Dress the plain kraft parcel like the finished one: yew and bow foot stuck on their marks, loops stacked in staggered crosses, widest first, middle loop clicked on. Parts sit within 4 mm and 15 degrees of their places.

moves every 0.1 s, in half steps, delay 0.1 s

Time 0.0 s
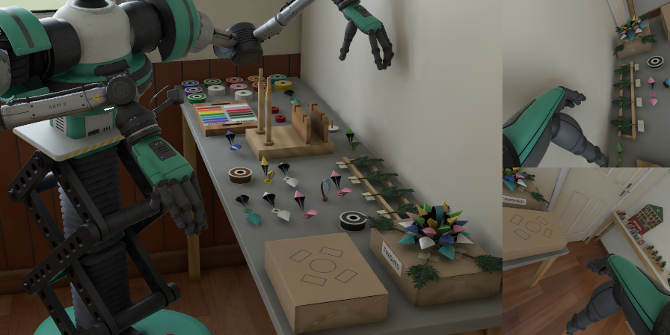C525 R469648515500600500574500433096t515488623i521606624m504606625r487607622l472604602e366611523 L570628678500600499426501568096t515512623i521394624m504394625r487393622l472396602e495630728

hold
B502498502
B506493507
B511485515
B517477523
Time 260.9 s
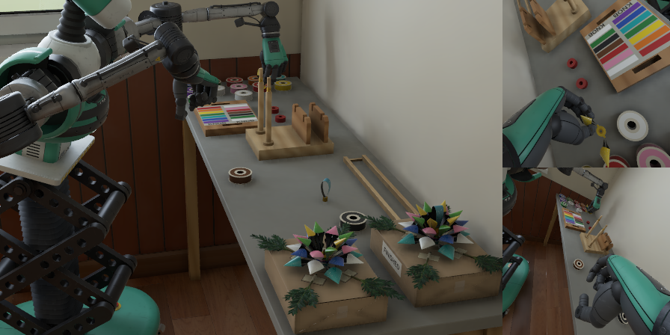C525 R468634595493599509536494593013t517527606i517566608m506544574r490540566l478539559e394615535 L512674796486592537466461585006t515464625i524443626m506443626r490460564l478461558e434623780

L482410423500454500500e465480519
L482410421500454500500e474478512
L482410421500456500500
L482412421499458502500
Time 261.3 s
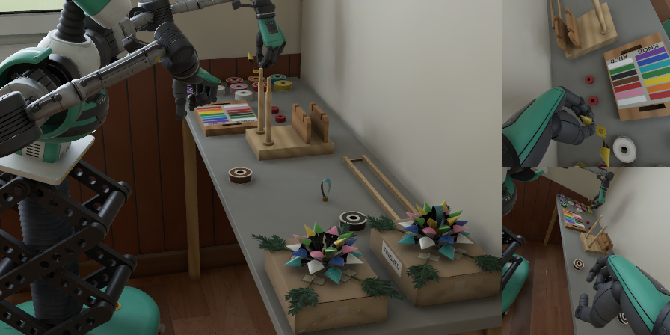C525 R468634595493599509536494593013t517527606i517566608m506544574r490540566l478539559e394615535 L508655780475592531441461570006t515464625i524443626m506443626r490460564l478461558e428620783

L482412421499458502500
L483412419500458500500
L483416414500456500500
L486424409498454499500
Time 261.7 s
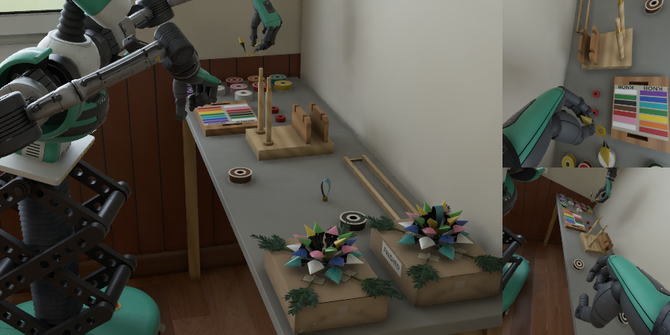C525 R468634595493599509536494593013t517527606i517566608m506544574r490540566l478539559e394615535 L504637763467592522423461550006t515464625i524443626m506443626r490460564l478461558e429616782

L489438402497454501500e525470481
L493454393499456502500e530464474
L500474385500456500500
L503488382500456500500
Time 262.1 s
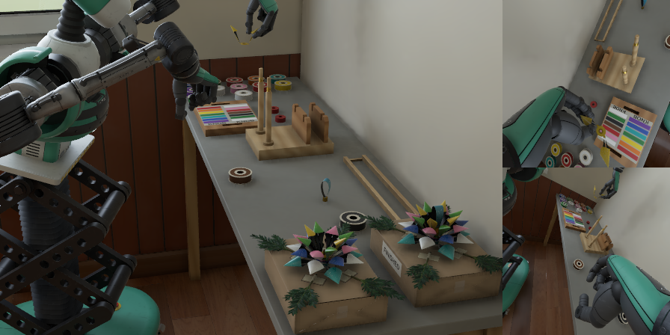C525 R468634595493599509536494593013t517527606i517566608m506544574r490540566l478539559e394615535 L502625741462592510411461523006t515464625i524443626m506443626r490460564l478461558e435609777

L506494381498458499500
L506498381498458499500
L506500381498458499500e545466446
L506502381500458500500e544462439
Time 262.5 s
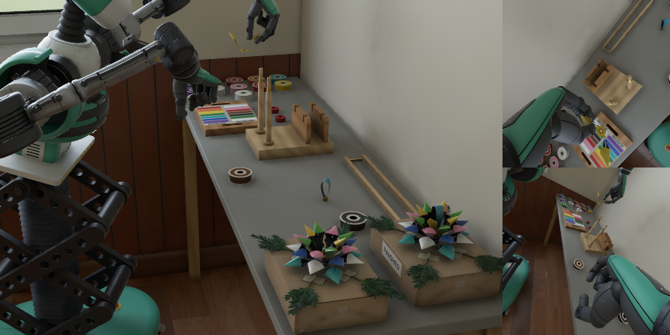C525 R468634595493599509536494593013t517527606i517566608m506544574r490540566l478539559e394615535 L503624715461592498408461495006t515464625i524443626m506443626r490460564l478461558e445603767

L508504380500456500500
L512510382498456499500
L517520384498456499500
L523526387498458499500e542482412
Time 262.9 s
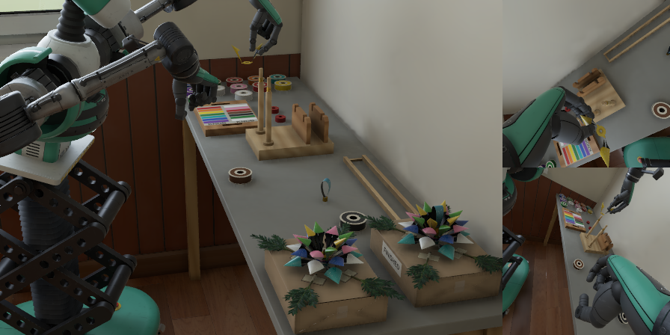C525 R468634595493599509536494593013t517527606i517566608m506544574r490540566l478539559e394615535 L506626690463592487414461467006t515464625i524443626m506443626r490460564l478461558e455598752

L529536392498458499500
L533542394498458499500
L536548397500460500500
L535550399500460500500
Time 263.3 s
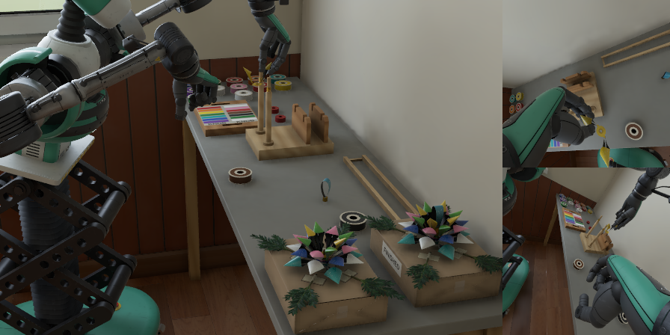C525 R468634595493599509536494593013t517527606i517566608m506544574r490540566l478539559e394615535 L512634667469592476428461443006t515464625i524443626m506443626r490460564l478461558e463597731

L533548403498460499500e518516393
L531542413498464499500e510518394
L525534430500472500500e503518406
L518526449500478500500
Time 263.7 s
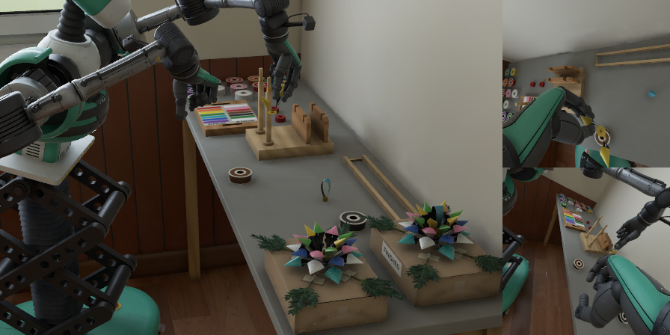C525 R468634595493599509536494593013t517527606i517566608m506544574r490540566l478539559e394615535 L520643647476592469445461426006t515464625i524443626m506443626r490460564l478461558e466601709

L509514471
L502504490499496497500
hold
hold
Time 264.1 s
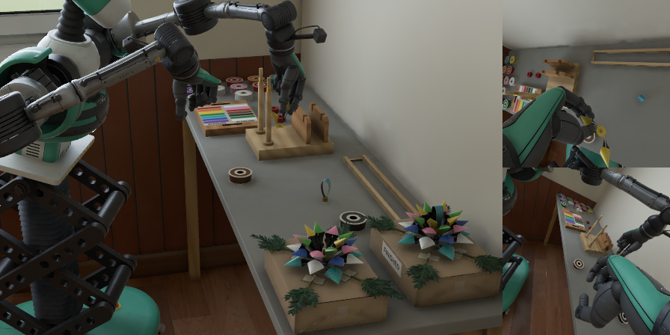C525 R468634595493599509536494593013t517527606i517566608m506544574r490540566l478539559e394615535 L522646642479592467451461422006t515464625i524443626m506443626r490460564l478461558e465603703

hold
B501496500
B503488500
B506478500
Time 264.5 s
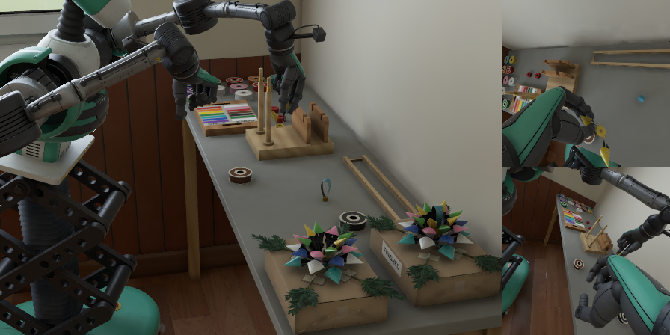C525 R468634595493599509536494593013t517527606i517566608m506544574r490540566l478539559e394615533 L522646642479592467451461422006t515464625i524443626m506443626r490460564l478461558e466603702

B508468501
B510460501
B511453501
B513447500
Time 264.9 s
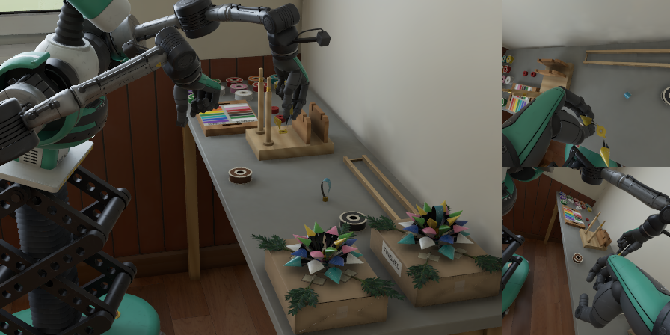C525 R470634580493599509536494593013t517527606i517566608m506544574r490540566l478539559e397615517 L524646627479592467451461422006t515464625i524443626m506443626r490460564l478461558e468603686

L500500500 B514441500
B516437501
B517433501
B517431501
